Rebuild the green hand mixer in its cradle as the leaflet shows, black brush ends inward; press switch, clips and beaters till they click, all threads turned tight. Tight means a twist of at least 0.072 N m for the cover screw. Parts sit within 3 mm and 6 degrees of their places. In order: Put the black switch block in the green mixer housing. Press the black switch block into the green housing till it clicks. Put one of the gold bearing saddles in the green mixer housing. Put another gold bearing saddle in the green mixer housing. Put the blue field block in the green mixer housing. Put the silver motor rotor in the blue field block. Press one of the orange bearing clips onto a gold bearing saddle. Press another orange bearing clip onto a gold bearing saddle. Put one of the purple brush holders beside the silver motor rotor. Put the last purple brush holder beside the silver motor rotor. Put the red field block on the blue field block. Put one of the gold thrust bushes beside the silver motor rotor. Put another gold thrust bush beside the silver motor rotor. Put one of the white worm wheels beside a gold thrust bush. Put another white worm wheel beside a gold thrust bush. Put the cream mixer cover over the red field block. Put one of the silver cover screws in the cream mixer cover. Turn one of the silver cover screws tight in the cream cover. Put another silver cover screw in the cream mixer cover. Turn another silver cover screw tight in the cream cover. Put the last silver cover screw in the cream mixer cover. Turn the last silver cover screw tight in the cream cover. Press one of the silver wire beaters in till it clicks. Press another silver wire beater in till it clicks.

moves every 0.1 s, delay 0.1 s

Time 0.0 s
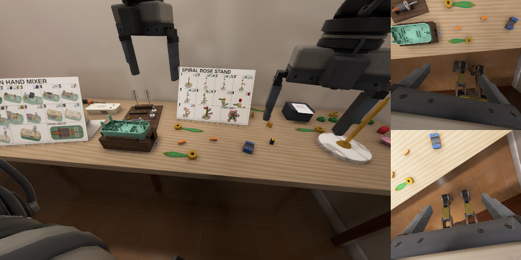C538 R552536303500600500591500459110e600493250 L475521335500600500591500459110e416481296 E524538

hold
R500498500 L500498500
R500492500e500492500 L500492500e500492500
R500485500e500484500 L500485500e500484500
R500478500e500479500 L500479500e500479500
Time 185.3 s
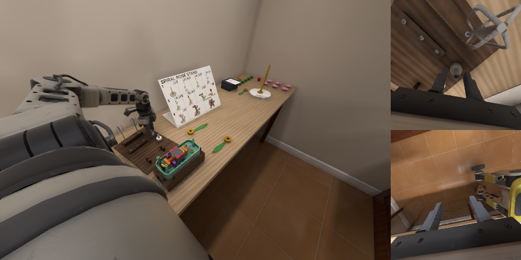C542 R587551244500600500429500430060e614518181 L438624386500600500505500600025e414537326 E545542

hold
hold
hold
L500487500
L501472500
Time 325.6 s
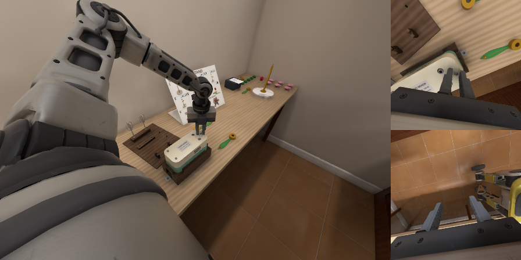C542 R587552244500600500429500430060e614518181 L507601358500600500598500518016e449505340 E545542

L500500500500440500500
L500500500500439500500
L500500500500439500500
L500499501500440500500
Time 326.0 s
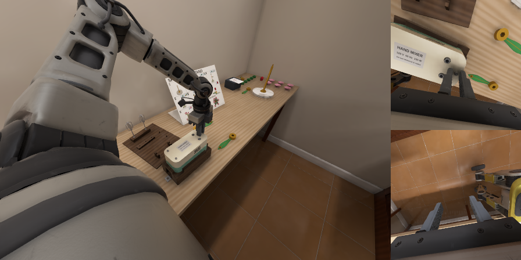C542 R587552244500600500429500430060e614518181 L506601358500600500548500588016e453502339 E545542

L500500500500440500500
L500500500500439500500
L500500500500439500500e504496499
L500500500500440500500e501499500
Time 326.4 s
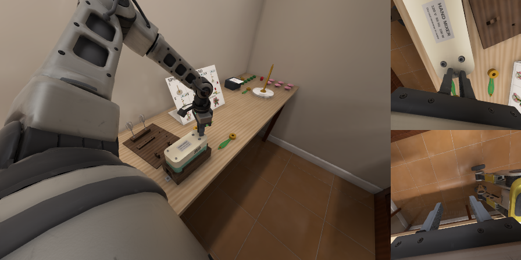C542 R587552244500600500429500430060e614518181 L507601358500600500461500592016e458497337 E545542

L499501500500440500500e500500500
L500500500500440500500e499501500
L500500500500440500500e501499499
L500500500500440500500e501499500
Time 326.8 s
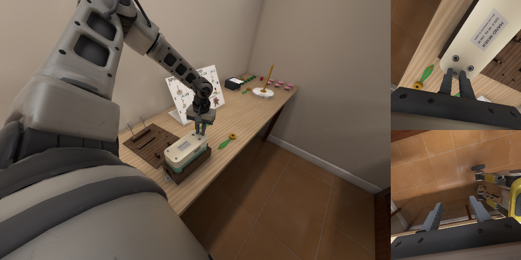C542 R587552244500600500429500430060e614518181 L506601358500600500404500527016e457497337 E545542

L500500500500439500500e499502501
L500500500500439500500e501499500
L500500500500440500500e501498499
L501500500500440500500e504497499
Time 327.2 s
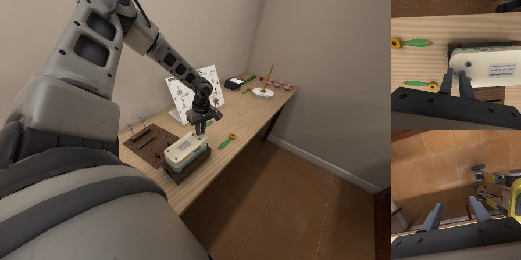C542 R587552244500600500429500430060e614518181 L506601358500600500419500441016e458497337 E545542

L500500500500440500500
L500500500500439500500
L500500500500453500500
L500499500500477500500
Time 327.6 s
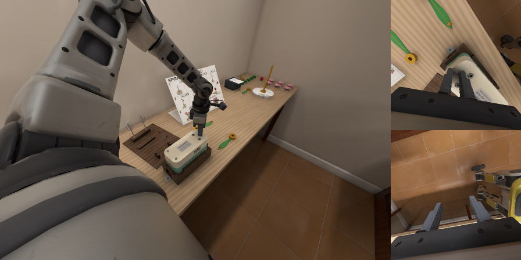C542 R587552244500600500429500430060e614518181 L507601358500600500495500400016e462494336 E545542

L500499500500494500484
hold
hold
hold
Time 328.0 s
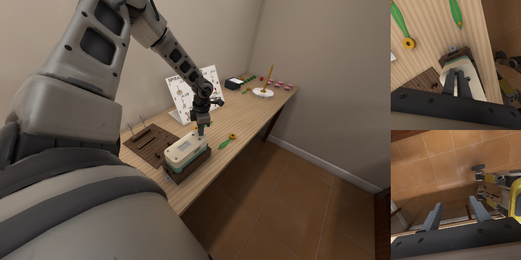C542 R587552244500600500429500430060e614518181 L507601358500600500516500401007e464492335 E545542

L500501500500514500500
L500501500500537500500e486511505
L500501500500554500500
L500501500500560500500
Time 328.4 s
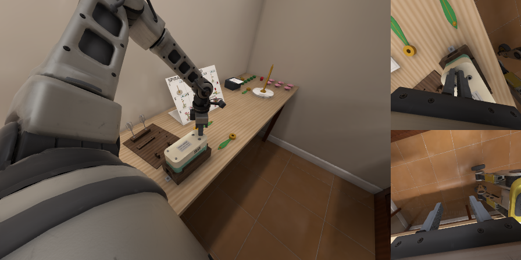C542 R587552244500600500429500430060e614518181 L507601358500600500491500400007e461494336 E545542

L500501500500561500500
L500501500500561500500
L500501500500560500500
L499501500500560500500
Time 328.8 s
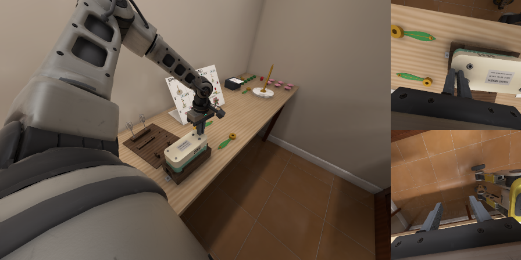C542 R587552244500600500429500430060e614518181 L507601358500600500417500445007e455499338 E545542

L499501500500560500500
L499501500500560500500e490511503
L499501500500561500500
L499501500500561501500
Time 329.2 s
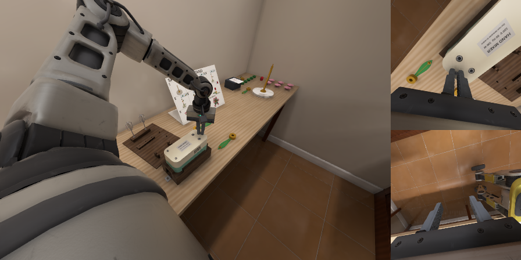C542 R587552244500600500429500430060e614518181 L507601358500600500405500530007e451503339 E545542

L499501500500560501500
L499501500500560500500
L499501500500560500500e494510502
L499501500500560500500e498501500
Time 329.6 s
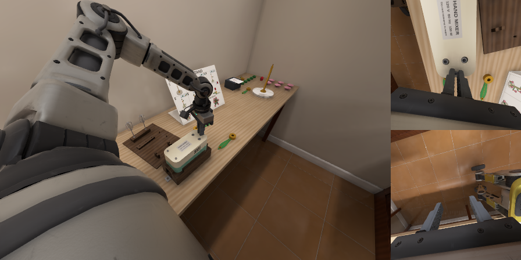C542 R587552244500600500429500430060e614518181 L507601358500600500464500593007e449506340 E545542

L499501500500560500500
L499501500500561501500
L499501500500561501500e500500500
L499501500500560500500
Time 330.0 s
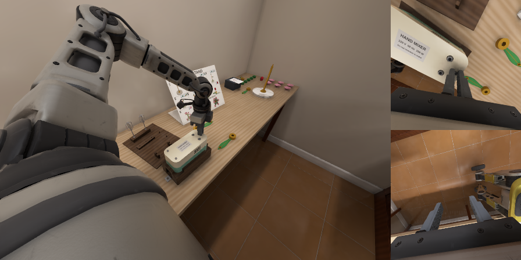C542 R587552244500600500429500430060e614518181 L507601358500600500551500586007e448507340 E545542

L499501500500560500500
L499501500500560500500
L499501500500561500500e504497500
L499501500500561500500
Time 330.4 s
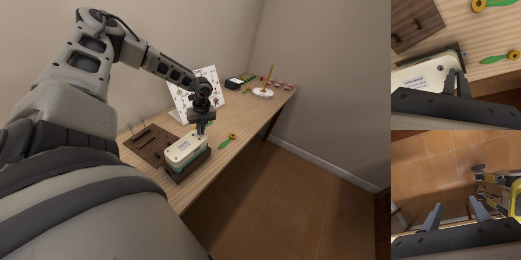C542 R587552244500600500429500430060e614518181 L507601358500600500599500514007e447508340 E545542

L499501500500560501500
L499501500500560501500
L500501500500547500500
L500501500500523500500
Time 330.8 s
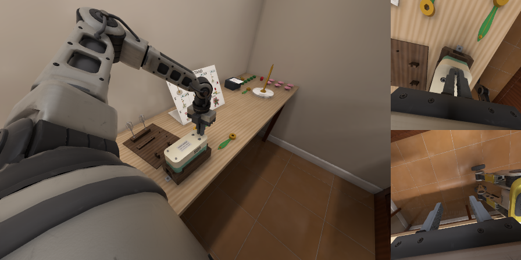C542 R587552244500600500429500430060e614518181 L507601358500600500573500432007e447508340 E545542

L500501500500506500500
hold
L500501500500500500500
hold
hold
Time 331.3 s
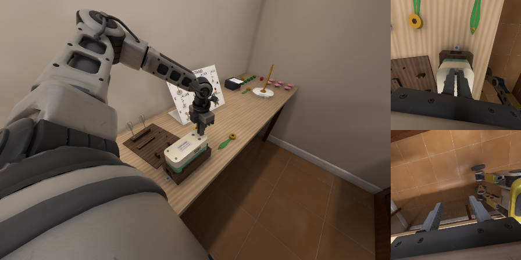C542 R587552244500600500429500430060e614518181 L507601358500600500557500418007e447509340 E545542

L500501500500499500510
L500501500500499500509
hold
hold
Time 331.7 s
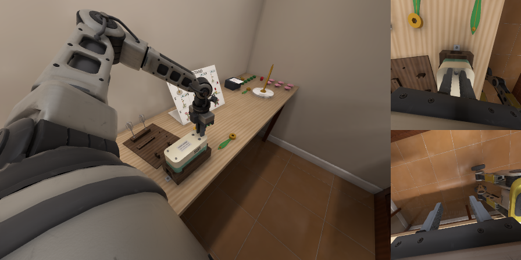C542 R587552244500600500429500430060e614518181 L506601358500600500557500418016e447509340 E545542

L501499500500487500500
L500499500500464500500
L500499501500448500500
L500500500500443500500
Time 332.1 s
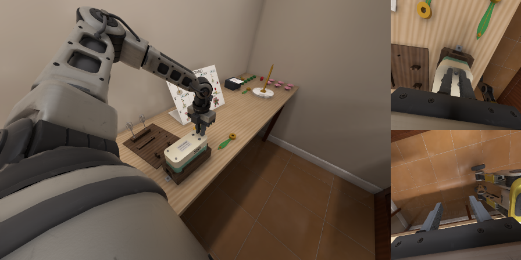C542 R587552244500600500429500430060e614518181 L506601358500600500582500442016e448508340 E545542

L500500500500442500500
L500500500500442500500e503495499
L500500500500442500500
L500500500500442500500
